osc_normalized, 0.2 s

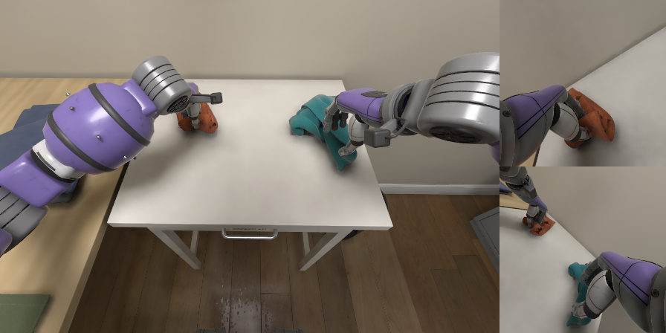R 471 -171 881, 9 2 -100, 96 26 9, 43, tips 15 18 124, 21 76 126, 4 75 125, -13 76 121. L 603 138 801, 7 1 -100, -99 -13 -7, 10, tips 16 -31 126, 21 -57 126, 4 -56 126, -12 -55 121. Base. Head 0 56. Camera 179 0 1215, 56 0 -83, 0 -100 0

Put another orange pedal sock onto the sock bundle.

[0.000, 0.000, 0.000, 0.000, 0.000, 0.000, 0.10, 0.000, 0.000, 0.000, 0.000, 0.000, 0.000, 0.000, 0.000, 0.000, 0.000, 0.000, 0.000, 0.012, 0.005, 0.008, 0.000, 0.000, 0.000, 1.00, 0.012, -0.096, -0.030, 0.000, 0.059, -0.016, -0.001, 0.003, -0.010, 0.000, 0.022, 0.000, 0.000, 0.000, 0.000, 0.000, 0.000]
